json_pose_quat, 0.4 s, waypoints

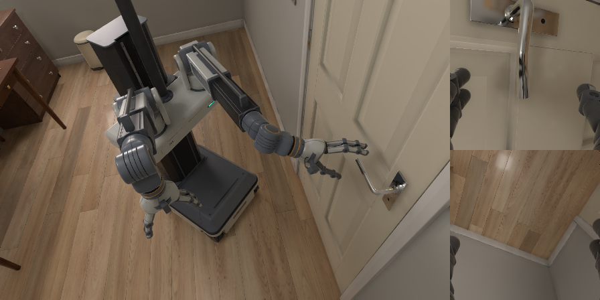R 504 -429 1065, 1 0 -100, 31 95 0, 126, tips 0 -75 146, 12 74 147, -12 74 147. L 803 -14 1035, 81 43 -40, -29 -31 -91, 108, tips 0 62 149, 12 -62 149, -12 -64 149. Camera 894 -535 1730, -48 42 -77, 78 60 -15
{"right": {"position": [0.504, -0.429, 1.065], "rotation": [0.003, 0.156, 0.988, -0.001], "gripper": 0.126, "thumb": [0.000, -0.075, 0.146], "index": [0.012, 0.074, 0.147], "middle": [-0.012, 0.074, 0.147]}, "left": {"position": [0.803, -0.014, 1.035], "rotation": [0.449, -0.745, 0.381, -0.312], "gripper": 0.108, "thumb": [0.000, 0.062, 0.149], "index": [0.012, -0.062, 0.149], "middle": [-0.012, -0.064, 0.149]}}

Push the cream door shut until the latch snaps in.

{"left": {"position": [0.743, -0.047, 1.065], "rotation": [0.450, -0.746, 0.380, -0.312], "gripper": 0.126, "thumb": [0.000, 0.077, 0.145], "index": [0.012, -0.074, 0.147], "middle": [-0.012, -0.074, 0.147]}}
